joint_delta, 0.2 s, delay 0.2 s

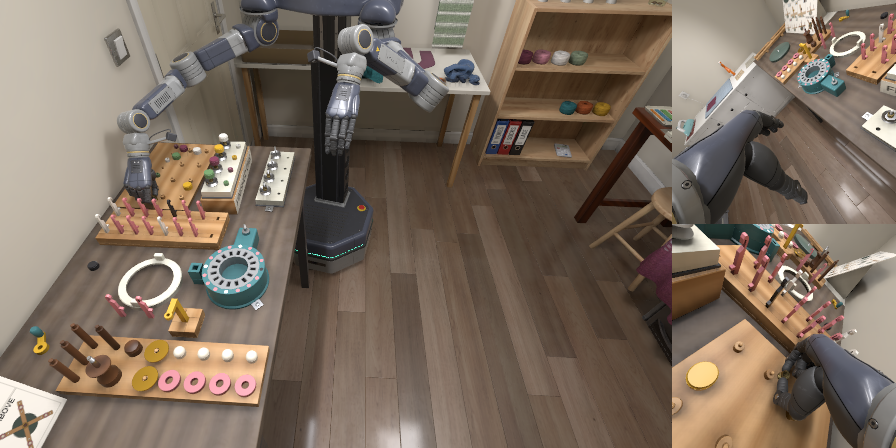R joints 35 75 -78 30 93 -51 -36, 709 -342 864, 0 0 -100, 93 38 0, 2, tips 17 33 107, 18 58 109, 6 44 74, -10 40 66, -21 39 60. L joints 41 82 -56 94 56 -97 38, 559 204 1097, 0 0 -100, -100 0 0, 96, tips 15 12 123, 21 -106 124, 4 -106 125, -13 -107 122, -28 -104 102. Torso joints 565. Base. Camera 1361 421 1629, -67 -18 -72, -27 96 1

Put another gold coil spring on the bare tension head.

R504503499509497497507498t501504498i501496498m500500495r500500495l501500496 B500500500
